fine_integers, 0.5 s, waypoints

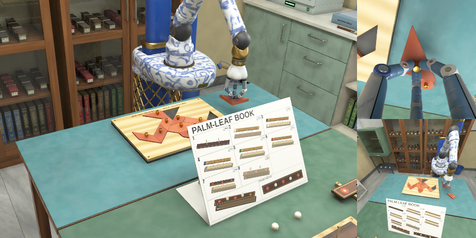R 459 38 88, 0 0 -100, 17 99 0, 8, tips 0 -13 146, 11 7 146, -10 5 145. Base. Camera 1627 -1029 849, -72 48 -50, 53 85 4
45888,3825,8843,-2664,-31291,8,845,0,-1270,14551,1101,669,14560,-963,550,14521,0,0,0

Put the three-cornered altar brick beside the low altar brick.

43493,-2374,8876,-8356,-30103,44,0,0,398,13566,-1082,-628,12978,1124,-654,13027,1,28,1
